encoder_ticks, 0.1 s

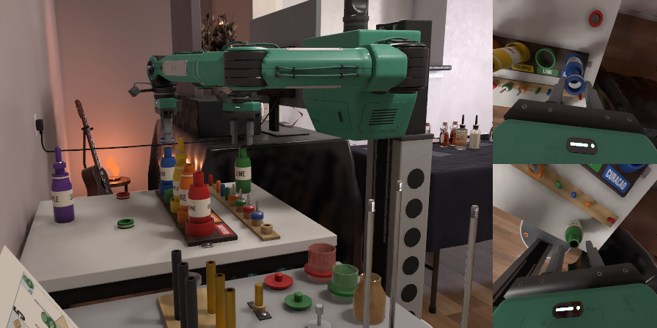R joints 89 40 -89 136 -91 91 -124, 374 -125 166, 0 0 -100, 64 -76 0, 44. L joints 91 -6 -88 66 90 -91 72, 602 -162 184, 0 0 -100, 0 -100 0, 38. Torso joints 620. Base. Camera 824 1175 368, -33 -92 -20, -94 34 -1
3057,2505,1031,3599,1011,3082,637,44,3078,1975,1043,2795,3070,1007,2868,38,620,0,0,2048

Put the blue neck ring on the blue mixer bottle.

3056,2503,1030,3597,1009,3081,637,44,3078,1978,1043,2798,3070,1007,2868,29,620,0,0,2048
